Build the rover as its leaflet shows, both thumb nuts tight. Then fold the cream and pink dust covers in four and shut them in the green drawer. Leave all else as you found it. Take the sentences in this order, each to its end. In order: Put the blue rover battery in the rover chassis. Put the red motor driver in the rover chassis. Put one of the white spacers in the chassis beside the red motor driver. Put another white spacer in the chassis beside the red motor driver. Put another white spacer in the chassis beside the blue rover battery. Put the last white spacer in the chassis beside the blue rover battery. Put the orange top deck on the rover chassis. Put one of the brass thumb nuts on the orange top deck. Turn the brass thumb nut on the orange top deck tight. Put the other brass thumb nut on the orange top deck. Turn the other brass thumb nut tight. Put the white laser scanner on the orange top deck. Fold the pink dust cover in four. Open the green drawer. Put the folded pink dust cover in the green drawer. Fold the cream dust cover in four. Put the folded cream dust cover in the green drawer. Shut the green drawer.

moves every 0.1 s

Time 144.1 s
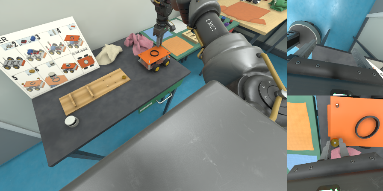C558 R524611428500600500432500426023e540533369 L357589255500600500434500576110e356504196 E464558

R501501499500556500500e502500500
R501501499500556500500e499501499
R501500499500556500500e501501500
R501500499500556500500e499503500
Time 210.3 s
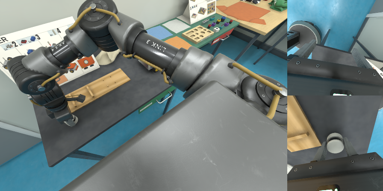C558 R410622296486598490560501420049e471532330 L357589255500600500434500576110e356504196 E464558

R515467515
R522475521
R527482527
R530486530
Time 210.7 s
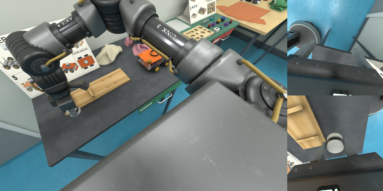C558 R416612303485598490560501420049e480524339 L357589255500600500434500576110e356504196 E464558

R531487531e532487526
R531487531e533487524
R532487532e535488523
R532487532e536490521
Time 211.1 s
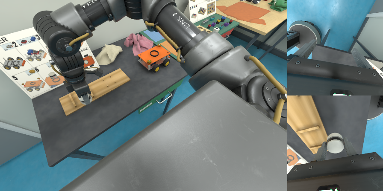C558 R431606317485598490560501420049e494519349 L357589255500600500434500576110e356504196 E464558

R531487531e536490519
R531487531e536491517
R531488531e537491515
R531488532
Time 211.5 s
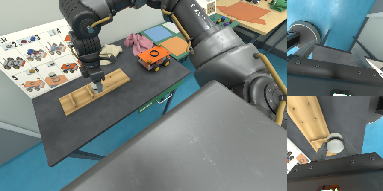C558 R442601329485598490560501420049e510515357 L357589255500600500434500576110e356504196 E464558

R531490533
R532493533500500499500
R531496534
R530497534
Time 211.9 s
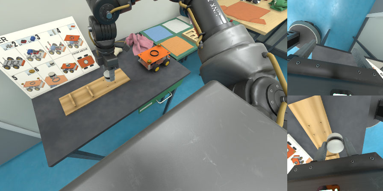C558 R456597344486598490560500420049e525513362 L357589255500600500434500576110e356504196 E464558

R531498534e534497506
R531498534
R531498535
R531498534
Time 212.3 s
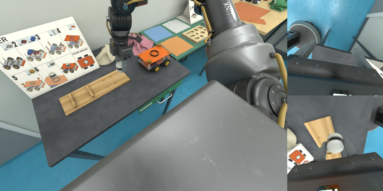C558 R469597358486598490560500420049e539513364 L357589255500600500434500576110e356504196 E464558

R530498534
R530498534
R530498534
R530498534e521499499
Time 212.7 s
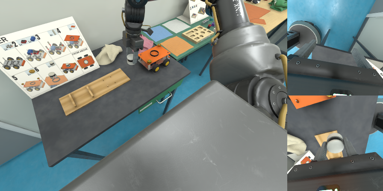C558 R482596373486598490560500420049e550515365 L357589255500600500434500576110e356504196 E464558

R531498534e519498498
R531498533e516498498
R531498534
R530499534
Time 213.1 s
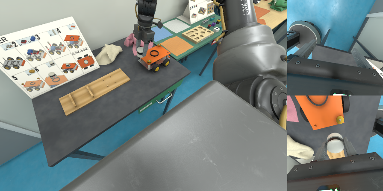C558 R494595387486598490560500420049e557514364 L357589255500600500434500576110e356504196 E464558

R528500531
R527502528
R524505524
R522508520
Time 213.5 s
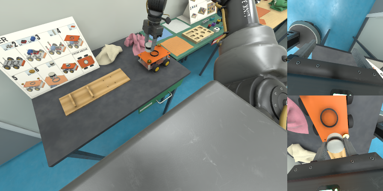C558 R506596399486598490560500420049e560516364 L357589255500600500434500576110e356504196 E464558

R520510517
R519510516
R515507513
R510505509
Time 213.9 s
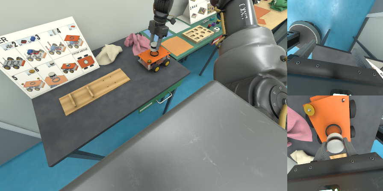C558 R513600405486598490560500420049e561518365 L357589255500600500434500576110e355504196 E464558

R505502504
hold
hold
hold
